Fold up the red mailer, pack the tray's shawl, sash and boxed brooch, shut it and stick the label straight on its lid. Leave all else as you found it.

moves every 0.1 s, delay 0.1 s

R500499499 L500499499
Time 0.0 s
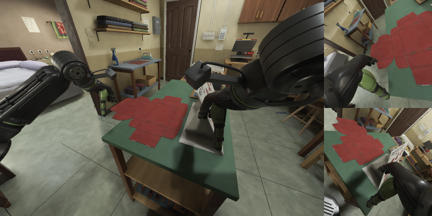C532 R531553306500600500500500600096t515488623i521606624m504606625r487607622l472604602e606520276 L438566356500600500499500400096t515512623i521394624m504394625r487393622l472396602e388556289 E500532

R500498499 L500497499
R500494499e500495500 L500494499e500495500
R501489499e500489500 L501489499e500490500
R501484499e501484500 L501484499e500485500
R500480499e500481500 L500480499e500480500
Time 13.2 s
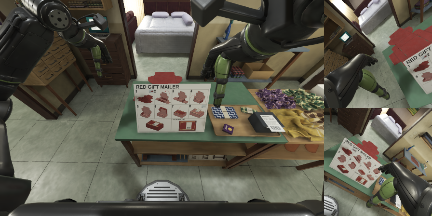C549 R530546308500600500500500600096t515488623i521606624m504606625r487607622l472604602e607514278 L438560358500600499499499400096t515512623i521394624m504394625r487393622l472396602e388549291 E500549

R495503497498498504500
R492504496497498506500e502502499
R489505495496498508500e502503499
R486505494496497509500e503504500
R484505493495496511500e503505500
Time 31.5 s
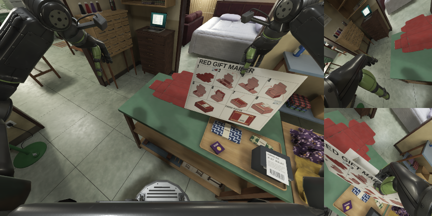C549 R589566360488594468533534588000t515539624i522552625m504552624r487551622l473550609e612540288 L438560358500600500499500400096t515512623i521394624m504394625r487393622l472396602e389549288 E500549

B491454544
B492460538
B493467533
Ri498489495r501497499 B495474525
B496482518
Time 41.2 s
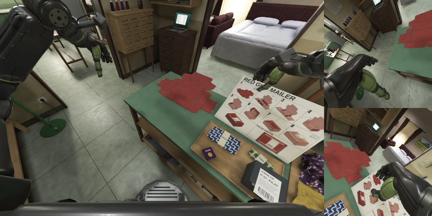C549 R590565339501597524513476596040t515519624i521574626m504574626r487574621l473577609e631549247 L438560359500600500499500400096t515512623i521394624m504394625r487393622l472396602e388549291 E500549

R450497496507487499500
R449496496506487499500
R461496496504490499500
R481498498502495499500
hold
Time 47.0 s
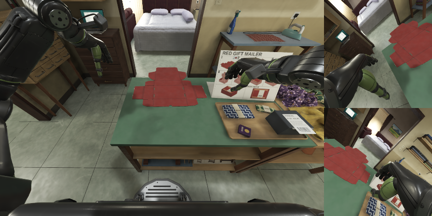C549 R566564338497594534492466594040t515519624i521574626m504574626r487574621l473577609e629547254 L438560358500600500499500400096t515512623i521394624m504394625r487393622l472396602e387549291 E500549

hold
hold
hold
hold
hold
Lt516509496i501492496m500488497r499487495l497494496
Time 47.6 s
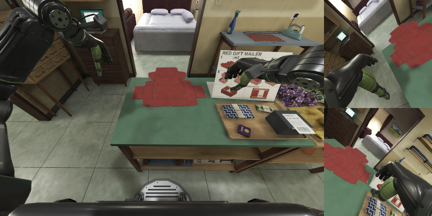C549 R566564338497594534492466594040t515519624i521574626m504574626r487574621l473577609e630547255 L438560359500600499499499400096t515512623i521394624m504394625r487393622l472396602e388549291 E500549

Lt515518492i502494498m500485496r498485494l496496497
Lt513518490i503494497m501485495r497485493l495496497
Lt511512492i502494497m501485494r497486492l496496497
Lt512507494i501494497m500485493r498487491
Lt510502497i501491495m500486492r498487490
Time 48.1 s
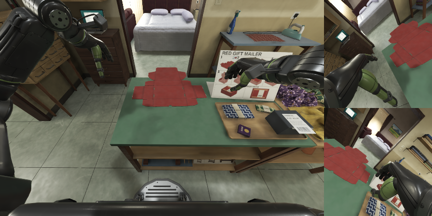C549 R566564338497594534492466594040t515519624i521574626m504574626r487574621l473577609e630547255 L438560359500600499499499400096t535531613i524386621m505372619r484372612l467392600e388549291 E500549

Lt513501496i501491495m500488493r499488489l499496497
Lt514501495i501492495m500491495r499491492l499496497
Lt515500494i501492494m500494496r499494494l499496497
Lt515500494i501493495m500494496l499496496
Lt514499493i501492493m500495496l499496496
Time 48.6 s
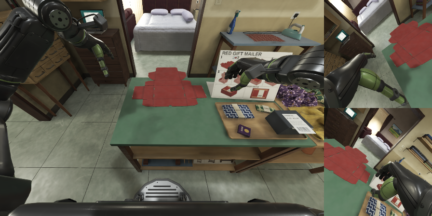C549 R566564338497594534492466594040t515519624i521574626m504574626r487574621l473577609e630547255 L438560359500600499499499400096t557531607i525373613m505356609r482356598l465387596e388549291 E500549

Lt511501494i501491493m500496497l499496496
Lt511502491i501492493m500496497
Lt510502492i501493492m500496497
Lt511503490m500497497l498496496
L499498498t510501491i500495495m500498498
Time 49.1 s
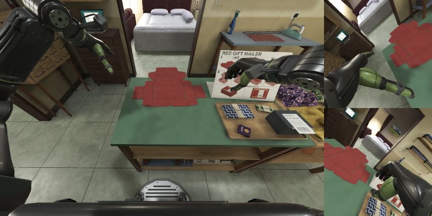C549 R566564338497594534492466594040t515519624i521574626m504574626r487574621l473577609e630547255 L438560359500600499499499400096t577525599i527362603m505348603r482356598l465385595e388549291 E500549

Lt511502488i500495495
Lt511503486i500495495l499496496
Lt512500486i500496495l499496496
Lt511497487i500497496l499496496
Rt513480500i500514500m500511500r500514501l503501501 Lt511497486l499497496
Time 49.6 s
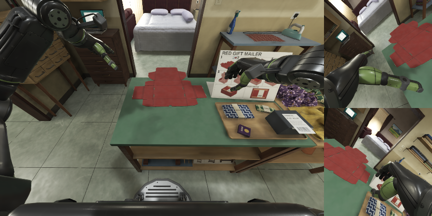C549 R566564338497594534492466594040t515519624i521574626m504574626r487574621l473577609e630547255 L438560358500600499499499400096t597520583i526357598m505346602r482356598l463381590e388549291 E500549

Rt512480501i499513500m500515502r501515501l502513498 Lt509498486i501497496l499497496
Rt512476499i500515500m501515502r500515500l500513498 Lt507498488l499497496
Rt512477495i502515498m501516500r499515499l497513497 Lt507497487
Rt512479492i503515497m501516499r498515498l495512496 Lt507495487
Rt513481490i502515496m500516498r498515497l495512496 Lt506495488l499497496
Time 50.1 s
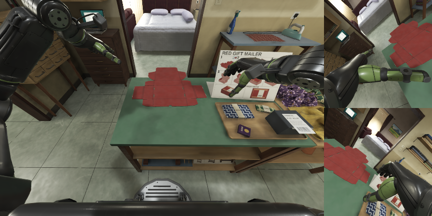C549 R566564338497594534492466594094t533487622i522596625m505596627r487597622l473592607e630547255 L438560358500600499499499400096t611514563i527355595m505346602r482356598l463379588e388549291 E500549

Rt512484489i501515495m500516497r498515496l496512495 Lt506494488
Ri501515495m500516496r499515495l496511494 Lt505495489l498497496
Rt511495493i501514494m500516495r499515494 Lt504495488l498497496
Rt515499494i501514493m500515494r499514493l498506495 Lt503496485
Rt514500494i501511493m500515493r499514492l498506495 Lt502497485l500499499
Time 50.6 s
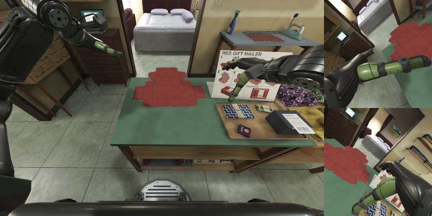C549 R566564338497594534492466594096t552469609i524620617m505622622r485621615l466609599e630547255 L438560358500600499499499400096t620503545i527355595m505346602r482356598l461375584e388549291 E500549

Rt512499493i501508494m500514492r499513491l498507494 Lt502496489
Rt513498490i501505495m500513491r499512491l497508493
Rt513500492m500508496l499505495
Rt509501495m500507496r499506495l498505494
Rt508501494i500505496m500505497r499505495l498504494
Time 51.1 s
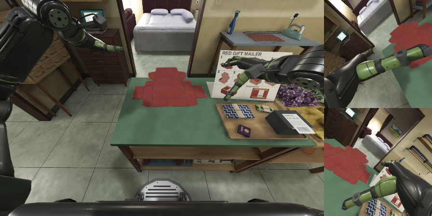C549 R566564338497594534492466594096t575473600i525629612m505642611r483640602l463619590e630547255 L438560358500600499499499400096t622499531i527355595m505346602r482356598l461375583e388549291 E500549

Rt512500489i500505495m500506495r499505496
Rt511501490i500505495m500506495 Li500499499
Rt509502492i501505495
Rt510503491m500504497r500500499
Rt509503492i501505495m500503497r500501498
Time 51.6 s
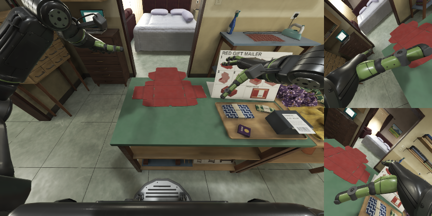C549 R566564338497594534492466594096t590474587i525632609m504650605r482645597l461623585e630547255 L438560358500600499499499400096t622499531i527354594m505346602r482356598l461375583e388549291 E500549

Rt508503492i500505495r500503497
Rt509504488i500505495m500501499r500504494
Rt509504487i500505495r500503496
Rt508504489i501505495r500498502
Rt505503493i501505495
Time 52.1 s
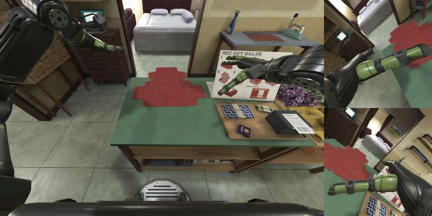C549 R566564338497594534492466594096t605482570i525635606m504653602r482648594l461623585e630547255 L438560358500600499499499400096t622499531i527354594m505346602r482356598l461375583e388549291 E500549

R499507507499501500500t505503492i501505495 L503508503501500500500
R498523521498502500500t506505490i501505495 L508525510502501500500
R497534531498503500500t506505490i500505495 L511538516503501500500
R497537535498503500500t505505489i500504495 L512541519504501500500
R497537534498503500500t505505488i500504495 L513540518504501500500
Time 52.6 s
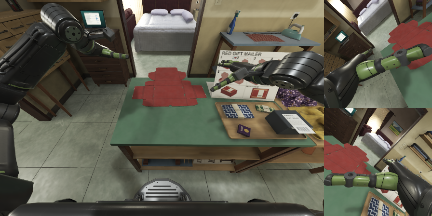C549 R565575348498595531495469595096t614490557i526641600m504653602r482645598l461623585e627550263 L442572364500600503498503400096t622499531i527354594m505346602r482356598l461375583e389556292 E500549

R497537532497503500500t504505487i501504494 L513539516504501499500
R497536533498503500500t504505489 L512539516505501499500
R497535533498503500500t503505488i501504495e485508527 L512540517505501500500
R497536533498503500500t502503489 L512541517504501500500e509517504
R497536534498503499500t501501491 L512541517504501500500
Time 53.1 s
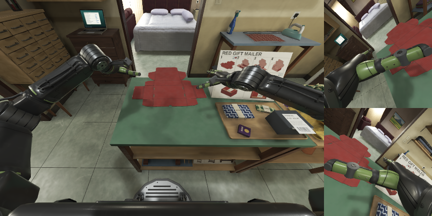C549 R564595366500597525500475597096t621500538i527645596m504653602r482645598l461623584e619555278 L449594373500600510496510401096t622499531i527354594m505346602r482356598l461375583e393567294 E500549

R497537534498503500500i499500500 L512539518505501500500
R497537534498504500500i500499501 L512540517504501500500
R497535534498504500500t500500499i500499501 L512539517504502499500
R496535533498503500500i500498502 L512539517504501499500
R497533534499502500500 L509537521504501500500
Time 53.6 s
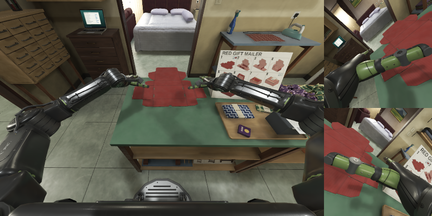C549 R562616384501598520506480598096t622501532i527645595m504653602r482645598l461623584e607564291 L456616383501599517494517402096t622499531i527354594m505346602r482356598l461375583e401578296 E500549

R499530536 L504532530502500500500
R500527538 L500528536e531504516
R500526539 L499526538501499500500
R500518530 L499519529
R499507514 L499508513
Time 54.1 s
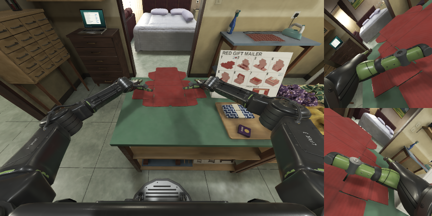C549 R562633404501598518507482598096t622501532i527644596m504653602r482645598l461623584e588572302 L457634400501598518494518402096t622499531i527354594m505346602r482356598l461375583e417582302 E500549

R500498502 L499498502
hold
hold
hold
R499499500500499500500
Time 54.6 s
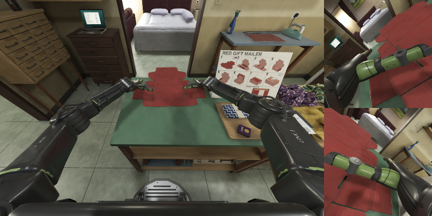C549 R562634406501598519507481598096t622501532i527644596m504653602r482645598l461623584e587572303 L457634403501598519494519402096t622499531i527354594m505346602r482356598l461375583e417582303 E500549

R499499500 L500499500
R499499499
hold
hold
hold
R500512498 L498513500
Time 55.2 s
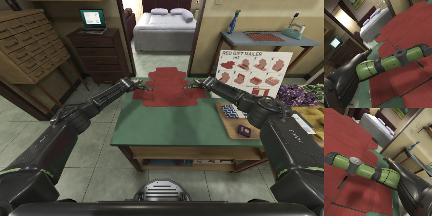C549 R561634406501598519506481598096t622501532i527644596m504653602r482645598l461623584e586572303 L457635403501598519494519402096t622499531i527354594m505346602r482356598l461375583e418582303 E500549

R501522498e489509503 L498524500
R501518498 L499519499
L500505499
hold
hold
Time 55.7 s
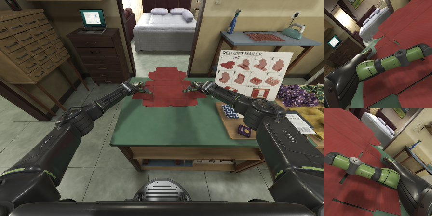C549 R562641406501598519506481598096t622501532i527644596m504653602r482645598l461623584e584574303 L457642403501598519494519402096t622499531i527354594m505346602r482356598l461375583e420584302 E500549

hold
hold
hold
R500498498 L500498498
hold
hold
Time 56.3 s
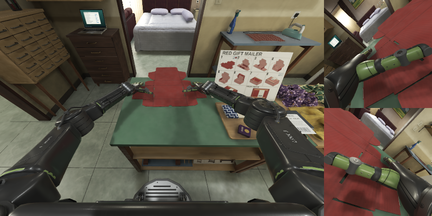C549 R562641406501598519506481598096t622501532i527644596m504653602r482645598l461623584e584574303 L457641403501598519494519402096t622499531i527354594m505346602r482356598l461375583e420584303 E500549

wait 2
R499500498 L499500499
R499501498 L500501499
R499501498 L500501498
R500501498 L500501498
R500502495 L500501496
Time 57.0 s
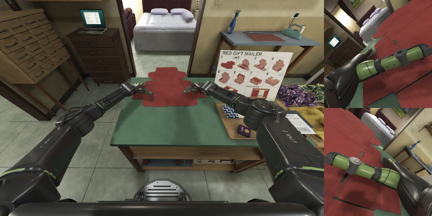C549 R562642405501598519506481598096t622501532i527644596m504653602r482645598l461623584e584575303 L457643403501598519494519402096t622499531i527354594m505346602r482356598l461375583e420585302 E500549

R500502492 L500502493
R500502491 L500502491
R500502490 L500501490
R499502487m500498502 L499501488m500502501
R497501484499500500500m500497504 L497501486m500503502
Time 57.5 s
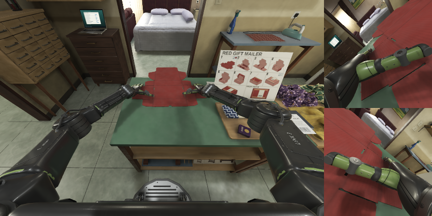C549 R562643401501598520506480598096t622501532i527644596m504655600r482645597l461623584e589576301 L457644399501598520494520402096t622499531i527354594m505346601r482355597l461375583e416587300 E500549

R497501483m499495506 L497501484499500500500m499504504
R497502481i500499501m499494507r501500501 L497501482m499504505r501500500
R497502474498498500500m500492508 L494502476498501500500m499504506
R498502465497496500500r501499501 L491502468498503500500r501500501
R498502461497494500500m501492508r500500499 L489501464498503500500m500505506r501502503
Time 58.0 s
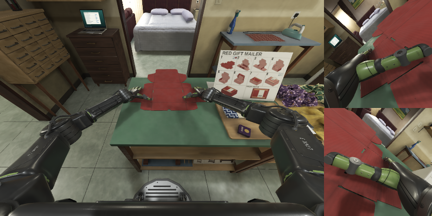C549 R561643390501598519504481598096t622501532i527643597m504654601r483645598l461623584e599576294 L454644388501598519492519402096t622499531i527354594m504345600r483354597l461375583e406589293 E500549

R497503460497494500500m502491509r499500499 L489502463497503500500m501507508
R497503460496495500500m503491509r499500500 L489502464497504500500m502508508r499503503
R497503460496495500500 L489503463497504500500i500501501m502507507r498502502
R497504461496494500500i500500501m502492509 L489503463496503501500m501505505r497500500
R497504461496494500500i500499502m501493508 L489503463496503501500i500501501m499505505r497499498
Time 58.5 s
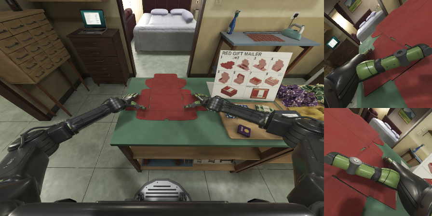C549 R559642371499598518494482598096t622501532i527644596m506654601r482645598l461623584e611575284 L449643369502598518486518403096t622499531i527355595m506346601r482355598l461375583e391589282 E500549

R497504460496494500500i499498503m499493508 L489503463496503500500i500502502m498506506r498498496
R497503460496494500500i499498502m498492509 L489503463496503500500i499503503m497507507r499497495
R498503460495494500500i500502497m498491509 L489503463496504500500i499504504m497508508r501499499
R498504460495495500500i501504494m499493507 L489503463496504501500i499505505m497508508r502501502
R498505459495495499500m501496505 L488504463496503501500i499505506m499508509
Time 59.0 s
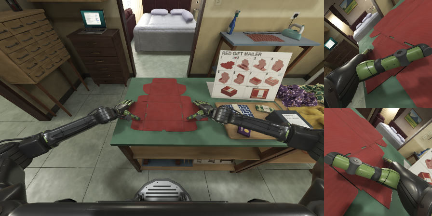C549 R558641351498599516484484597096t622501532i526645596m502654601r482645598l461623584e619574272 L443642351503599516479516404096t622499531i527356596m502347601r481354595l461375583e380585269 E500549

R498504460495494499500i502504494m503495505 L489504463496503500500i499505506m502507508r501502502
R497503460496494499500i502504494m505495505 L488504462495503500500i499505506m504506507
R497503462496495500500i502504494m506501498r501499500 L489504464495503501500m506506507
R497504469i500502497m506505494 L492504471m506506507
R497504479496498500500i499499502 L495505479496501501500i501504505
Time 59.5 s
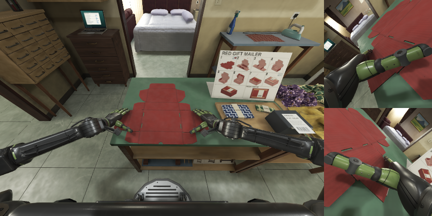C549 R557642333497599513476486596096t622501532i529648590m507657598r483645596l461623584e625572263 L438642334503599514474514404096t622499531i526357598m507346602r482356597l461375583e372578258 E500549

R496502484m500504494r500499502 L496505483i501504504m501504504
R497501486497500499500m495504494r500496506 L497504486i502503503m498500499
R498502490i499498503m494501498r500496506 L497504490i502499499m494497496
Rm497497504r501494507 Li502500499m492499497
Ri500497503m500494508r502492509 Li501500499m491502501r501501502
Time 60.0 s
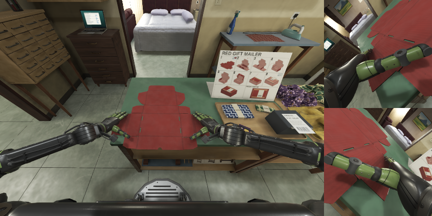C549 R556642328498599512475488596096t622501532i526648592m504659594r481647595l461623584e626571261 L437642328503599512474513404096t622499531i528354594m503343598r482354596l461375583e370576254 E500549

Ri501498502m501494508r503493508 Li500499498m495504503r501504506
Ri502498503m501494508r503494507 L500502499i499503503m500506508 B499500500
Ri501493508m501491511r503496504 Li497506507m506505507r500505506 B490500500
Ri501492510m501488513r503498502 Li498504506m511504506r500506507 B476500500
Ri500493508r503500500 Li498504506m512505507r500504504 B463500500
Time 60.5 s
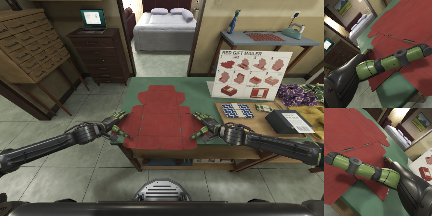C549 R555641327497599513475487596096t622501532i528645595m504656600r483645598l461623584e626571258 L437642328503599513474513404096t622499531i526355595m504345600r482355597l461375583e370576251 E500549

Ri499494507m501490511r501499500 Li499505506m512507507r501501501 B459500500
Ri499499501m501490510r499500500 Li500507507m507509509r501497495 B465500500
Ri498501499r498500500 Li500504504m500506507r501496494 B479500500
Ri498503496m501494506 Li499502502m492505505r500499498
Rm500495505r499500500 Li498500499m488501500r500502502
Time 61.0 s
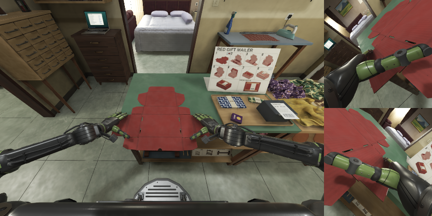C548 R555641329497599514475486596096t622501532i526645596m505653602r483645598l461623584e626572264 L437641330503599513473514405096t622499531i527358599m510348604r483353594l461375583e370576257 E500549

Ri500501498m500495505 Li498499497m488496494r500502503
Ri501498502m499494506 Li499498497m488498496r500501502
R501504497m498492508r499500500 Lm492500499
Ri501498503m497491510 Li500504506m500503504r500501502
Ri501497504m497491510 Li501504506m509506508r499503504
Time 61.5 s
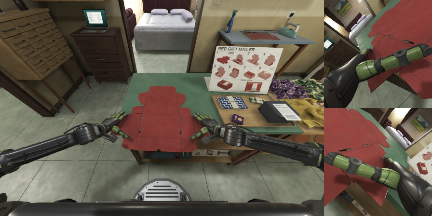C549 R555641328497599513475486596096t622501532i526645595m504655600r482645597l461623584e626571261 L437642328503599512473513405096t622499531i526355594m496344598r483353595l461375583e370576254 E500549

Ri502496505m497492509 Lm512506509r499505506
Ri503494506m497490510 Li501505506m512507508r499504504
R500500500500500500500i503495505m498490511 L500500500500500500500i500506507m512509509r499501500
R500494503i503496504 L500494502m511507506r498499498
R500486505i502498501m500492508 L501486505i498503503m506505504r499498497
